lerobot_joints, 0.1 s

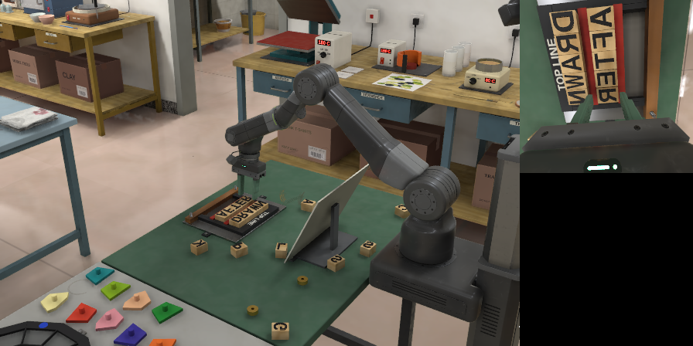R joints 0 63 56 7 61 -93, 711 -39 55, 0 11 -99, 100 -1 0, 49. Torso joints 533. Base. Camera -433 1418 1024, 54 -72 -43, -81 -59 -2
{"j1.pos": -0.1, "j2.pos": 63.0, "j3.pos": 55.9, "j4.pos": 6.9, "j5.pos": 61.1, "j6.pos": -92.9, "grip.pos": 44, "t1.pos": 533.2, "forward.pos": 0.0, "left.pos": 0.0, "turn_left.pos": 0.0}

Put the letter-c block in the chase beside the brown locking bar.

{"j1.pos": 1.1, "j2.pos": 58.7, "j3.pos": 62.2, "j4.pos": 6.6, "j5.pos": 59.1, "j6.pos": -93.1, "grip.pos": 47, "t1.pos": 533.2, "forward.pos": -0.1, "left.pos": 0.1, "turn_left.pos": 0.0}
